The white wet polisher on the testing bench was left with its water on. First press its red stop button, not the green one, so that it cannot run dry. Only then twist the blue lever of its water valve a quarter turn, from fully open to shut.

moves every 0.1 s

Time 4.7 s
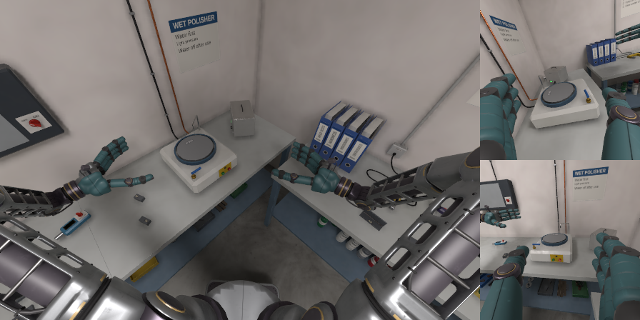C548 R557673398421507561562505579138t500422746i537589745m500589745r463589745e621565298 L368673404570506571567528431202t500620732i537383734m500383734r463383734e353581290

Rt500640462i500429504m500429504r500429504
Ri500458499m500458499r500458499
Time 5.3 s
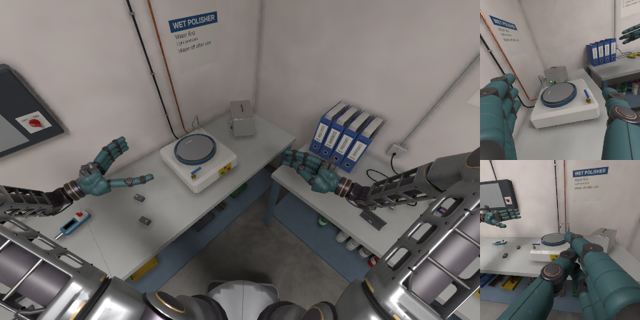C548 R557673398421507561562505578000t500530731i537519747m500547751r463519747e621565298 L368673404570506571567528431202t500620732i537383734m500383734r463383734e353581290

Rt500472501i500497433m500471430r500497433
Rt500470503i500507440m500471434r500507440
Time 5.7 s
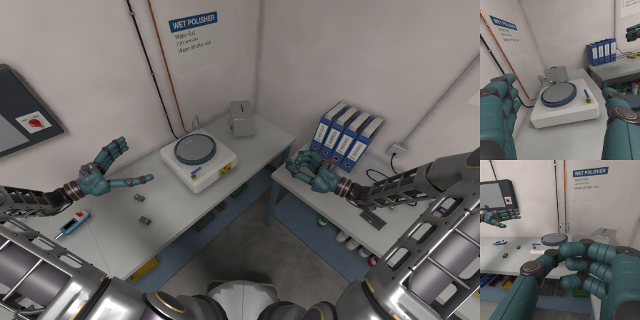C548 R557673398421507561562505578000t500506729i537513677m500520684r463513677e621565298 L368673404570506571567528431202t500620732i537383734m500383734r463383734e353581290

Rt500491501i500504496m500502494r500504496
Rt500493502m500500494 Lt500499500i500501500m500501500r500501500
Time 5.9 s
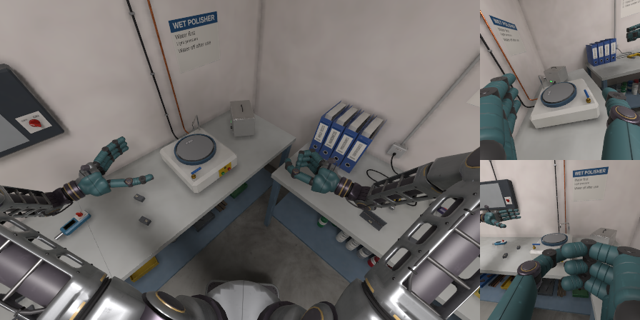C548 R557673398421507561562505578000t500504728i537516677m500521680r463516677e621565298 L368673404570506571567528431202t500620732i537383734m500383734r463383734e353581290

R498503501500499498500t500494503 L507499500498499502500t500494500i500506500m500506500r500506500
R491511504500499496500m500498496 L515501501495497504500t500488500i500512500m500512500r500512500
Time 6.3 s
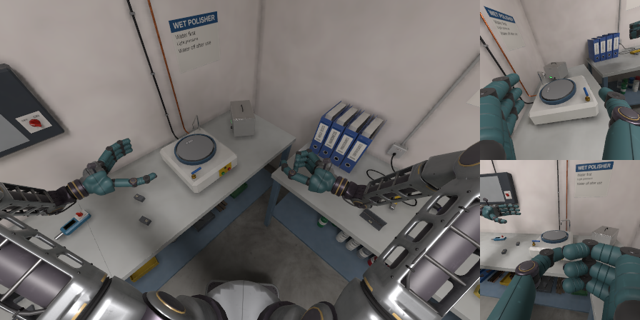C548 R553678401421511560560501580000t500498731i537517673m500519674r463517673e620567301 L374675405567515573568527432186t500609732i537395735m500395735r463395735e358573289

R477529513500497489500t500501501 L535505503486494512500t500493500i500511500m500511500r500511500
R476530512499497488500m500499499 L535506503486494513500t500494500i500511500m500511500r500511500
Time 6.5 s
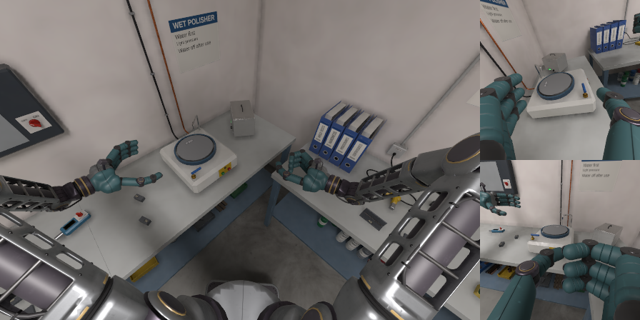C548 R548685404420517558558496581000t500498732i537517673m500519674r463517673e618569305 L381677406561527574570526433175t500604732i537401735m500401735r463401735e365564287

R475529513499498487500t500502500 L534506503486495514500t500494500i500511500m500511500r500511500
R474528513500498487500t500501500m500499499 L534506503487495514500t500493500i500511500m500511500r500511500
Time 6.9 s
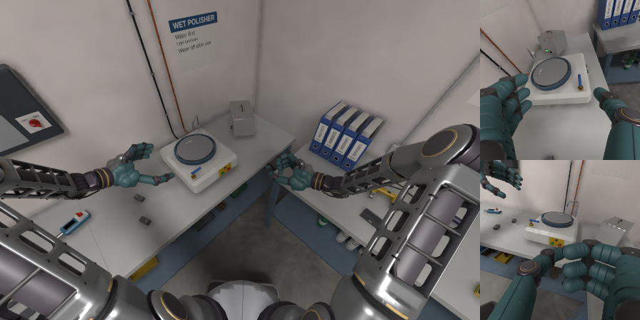C548 R536699410421530554553487584000t500500732i537517673m500518673r463517673e612572314 L395682408547551572570528435153t500597733i537415735m500415735r463415735e379549283

R475529514499498487500 L535506505488495515500t500491499i500512500m500512500r500512500
R475528514500498487500 L534507505489495515500t500491499i500512500m500512500r500512500
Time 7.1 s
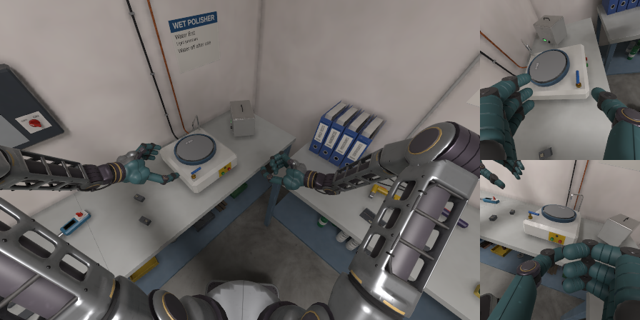C548 R531706413423536552549482585000t500500732i537517673m500518673r463517673e608574318 L401685409538561569570529435141t500591732i537422735m500422735r463422735e385544282

R475528514500497487500 L533508504489495516500t500490500i500512500m500512500r500512500
R475528515500498487500 L533508504489495516500t500490500i500512500m500512500r500512500
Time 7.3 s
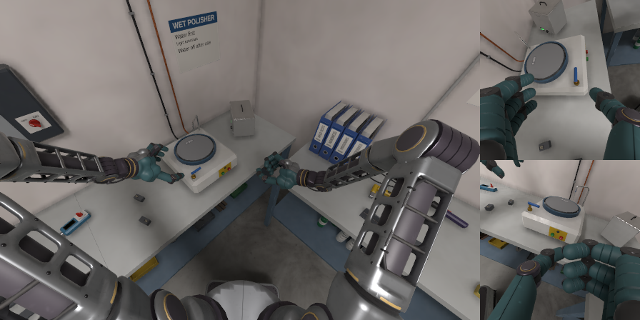C548 R525713416425543550545478587000t500500732i537517673m500518673r463517673e604576323 L408687410528570566569532436129t500586732i537429735m500429735r463429735e390541282

R474528515501498487500 L534508505490494516500t500489500i500512500m500512500r500512500
R474528515501498487500 L533510506491494516500t500488500i500512500m500512500r500512500
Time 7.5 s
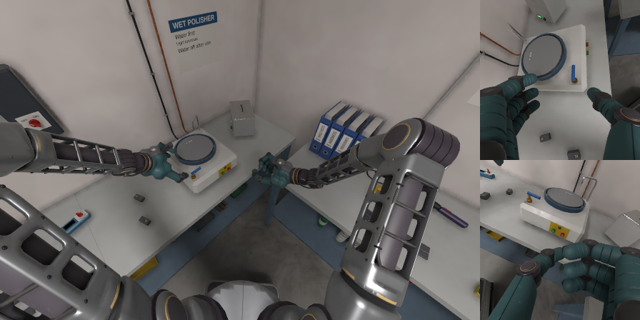C548 R520719420427549549541474587000t500500732i537517673m500518673r463517673e600578327 L414689411517577561568535436116t500580732i537436735m500436735r463436735e394539284

R474527515501497487500 L533513505491494516500t500488500i500512500m500512500r500512500
R474527516501497487500e466509522 L533513506492494516500t500489500i500512500m500512500r500512500
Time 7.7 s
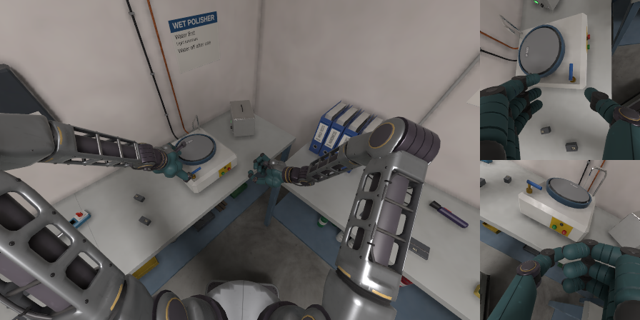C548 R514726423430554547536470588000t500500732i537517673m500518673r463517673e594580332 L421692412505582557567539437101t500573732i537443735m500443735r463443735e398539289

R474527517502498487500 L532513506492494516500t500488500i500512500m500512500r500512500
R473527518502498487500 L531513507492494516500t500488500i500512500m500512500r500512500
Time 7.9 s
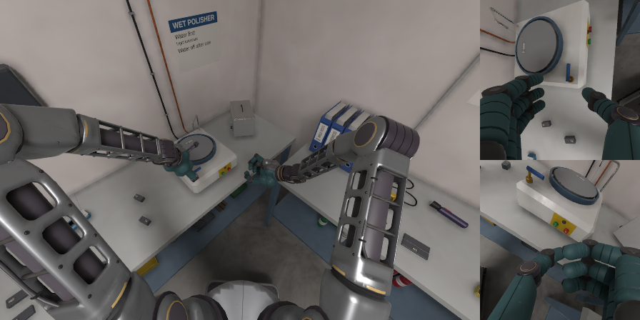C548 R509733427434560546530466589000t500500732i537517673m500518673r463517673e587583336 L427695414492585552565543438088t500567732i537451735m500451735r463451735e402541297

R473526518502498487500 L529515507492494516500t500488500i500512500m500512500r500512500
R473525519502498487500 L528517508493493516500t500488500i500505500m500505500r500505500
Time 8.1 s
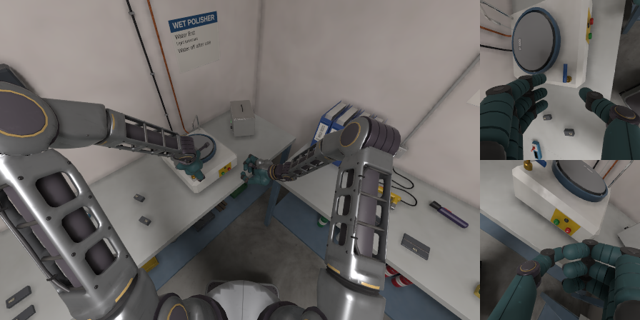C548 R503739431438565545525462589000t500500732i537517673m500518673r463517673e581586340 L432699415480587546563547438074t500560732i537458735m500458735r463458735e408545307

R476522518502498487500 L523518509494493516500t500488500i500505500m500505500r500505500
R479517517502498489500 L516518509496494514500t500488500i500504500m500504500r500504500
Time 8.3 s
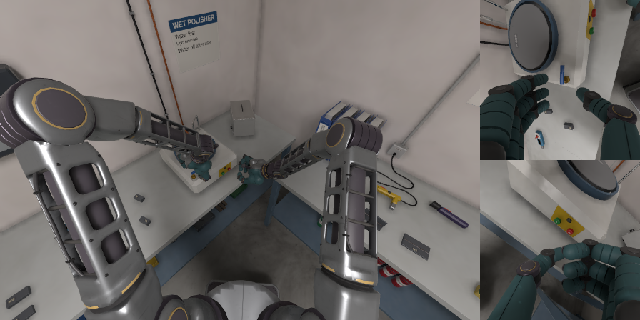C548 R498745435443569544519460589000t500500732i537517673m500518673r463517673e573588344 L437702416467586540561551440064t500553732i537460735m500460735r463460735e415550319

R485511513502499492500 L508515506497496510500t500488500
R491506507502500495500 L502509503499498506500t500498500i500501500m500501500r500501500
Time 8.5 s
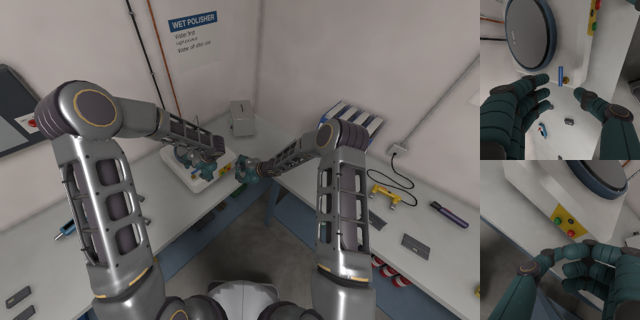C548 R494749438446572543515458589000t500500732i537517673m500518673r463517673e568590345 L438706418459584536559555440055t500547732i537464735m500464735r463464735e421555326

R496500503502501497500 L500503500500499503500t500494498i500504499m500504499r500504499
Lt500497500i500501500m500501500r500501500
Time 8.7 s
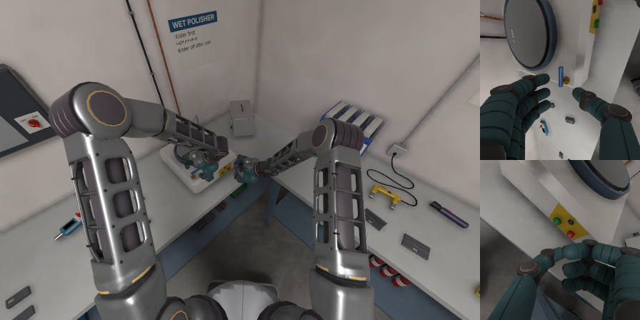C548 R493749439448573544514457589000t500500732i537517673m500518673r463517673e565590346 L438707418456583535558556441052t500545732i537464735m500464735r463464735e423557328

R500498499 Lt500495500
Li500499500m500499500r500499500
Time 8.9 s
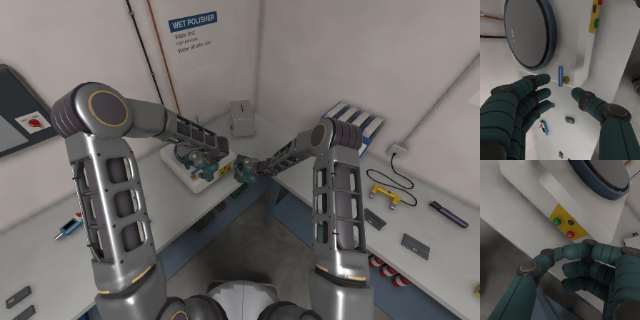C548 R493749440448573545515456589000t500500732i537517673m500518673r463517673e565590346 L438707418456583536558556441048t500542732i537465734m500465734r463465734e423557329

Lt500498500i500501500m500501500r500501500
Lt500493498i500504499m500504499r500504499
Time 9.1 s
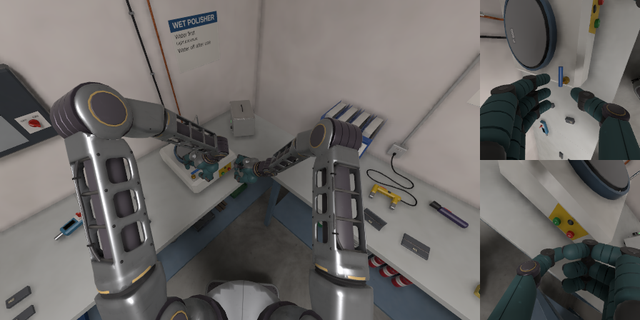C548 R493749440448573545515456589000t500500732i537517673m500518673r463517673e565590346 L438707418456583536558556441047t500540732i537465734m500465734r463465734e423557328

Lt500498500i500499500m500499500r500499500
R500497497 L501497498
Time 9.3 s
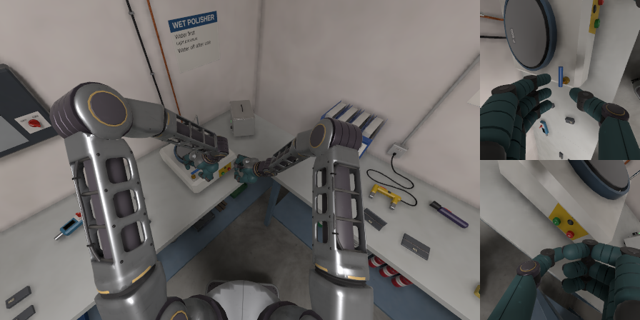C548 R493749440448573545515456589000t500500732i537517673m500518673r463517673e565590346 L438707418457583536558556441042t500537731i537467734m500467734r463467734e423557328

hold
hold
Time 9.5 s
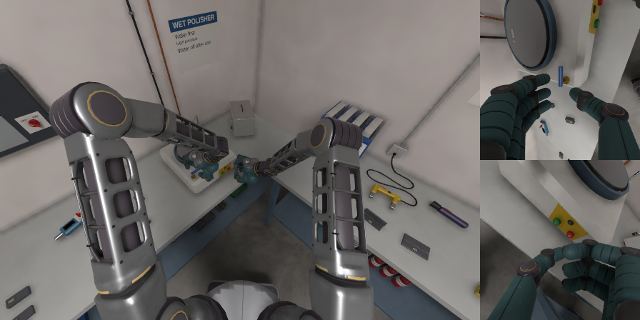C548 R493749439448573545515456589000t500500732i537517673m500518673r463517673e564590346 L438707418457583536558556441045t500538732i537465734m500465734r463465734e423556328

hold
R493502508
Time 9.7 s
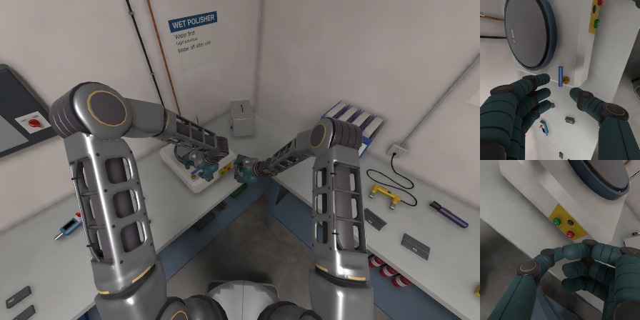C548 R493749439448573545515456589000t500500732i537517673m500518673r463517673e564590346 L438707418457583536558556441045t500538732i537465734m500465734r463465734e423556328

R485504517
R481503520
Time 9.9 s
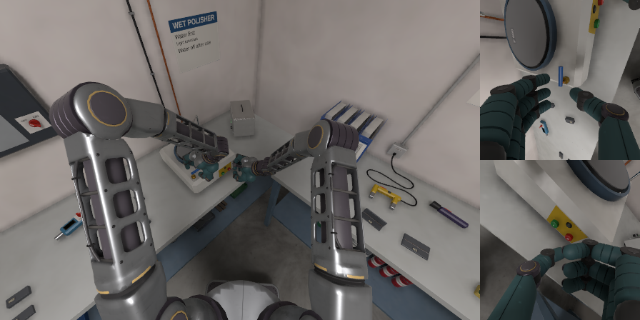C548 R490750443448573544515456589000t500500732i537517673m500518673r463517673e563593348 L438707418457583536558556441045t500538732i537464734m500464734r463464734e423556328

R484499517
R487496513
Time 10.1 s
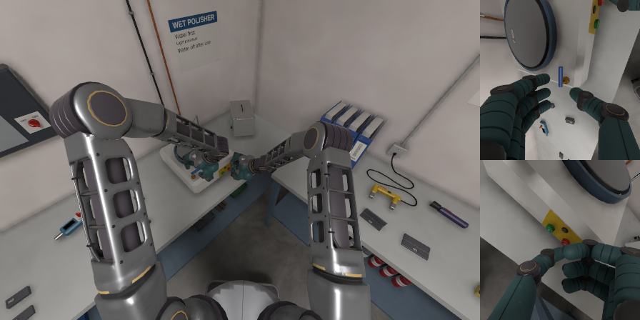C548 R487751447448573544514457589000t500500732i537517673m500518673r463517673e561595349 L439707418457583536558556441045t500538732i537464734m500464734r463464734e423556328

R490496510
R492497507
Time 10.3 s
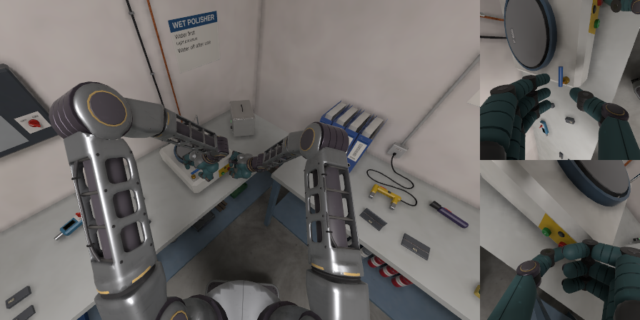C548 R485751449448574544514457589000t500500732i537517673m500518673r463517673e559596350 L439707418457583536558556441045t500538732i537464734m500464734r463464734e423556328

R493498507501500500500
R493498506t500501500
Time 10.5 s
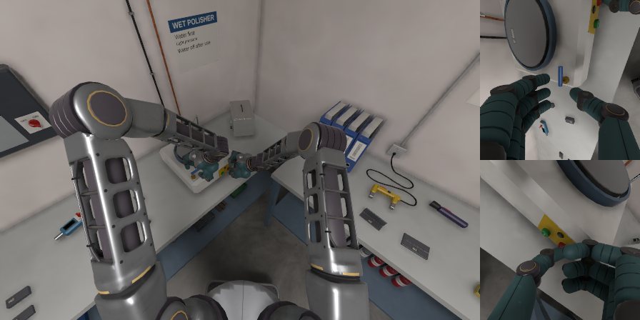C548 R484751450449574544514457589000t500499732i537517673m500518673r463517673e558597350 L438707418457583536558556441045t500538732i537464734m500464734r463464734e423556329

L500499500
Rt500503500
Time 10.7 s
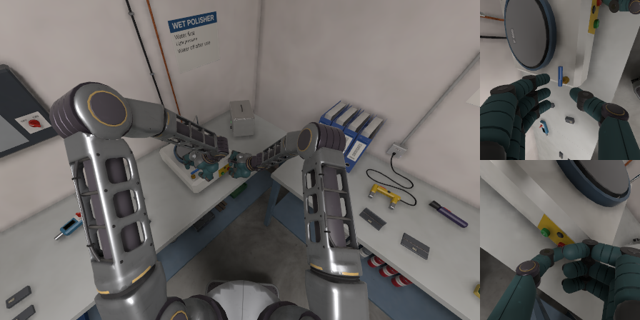C548 R484750450449574544514457589000t500498732i537517673m500518673r463517673e557597350 L438707419456583536558556441045t500538732i537464734m500464734r463464734e423557329

hold
R495499503t500504500 L499501501t500498500i500502500m500502500r500502500
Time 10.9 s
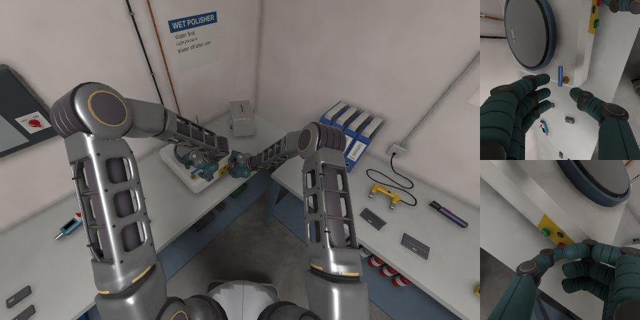C548 R484750450449574544514457589000t500498732i537517673m500518673r463517673e557596350 L438707419456583536558556441045t500538732i537465734m500465734r463465734e423557329

R502499496 L496510505t500496500i500504500m500504500r500504500e496512510
R512498487 L492521510499501499500t500496500i500504500m500504500r500504500e495519516
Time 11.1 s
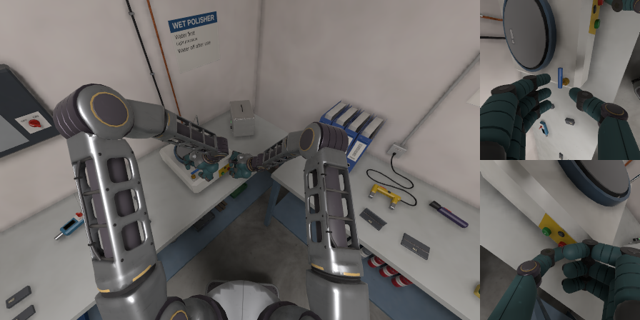C548 R485750449449574544514456589000t500500732i537517673m500518673r463517673e559596350 L438710420457583536558556440041t500536732i537467734m500467734r463467734e422558330

R525495479t500503499 L488526512t500496500i500504500m500504500r500504500
R536491473t500500499 L487524511t500496500i500504500m500504500r500504500
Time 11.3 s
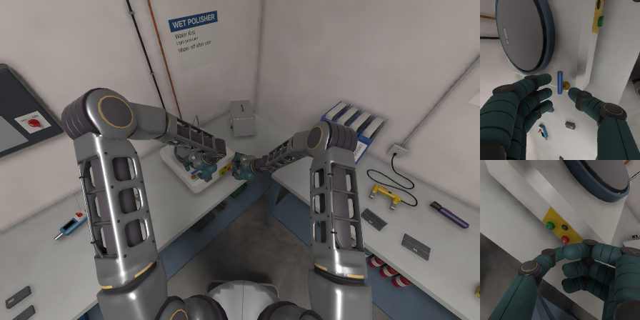C548 R492749444449573545514456588000t500502732i537517673m500518673r463517673e564594347 L435717422457584534558555439037t500534732i537469734m500469734r463469734e422562333

R543484475t500499500 L490519507t500496500i500504500m500504500r500504500
R542480479 L492514505t500496500i500504500m500504500r500504500
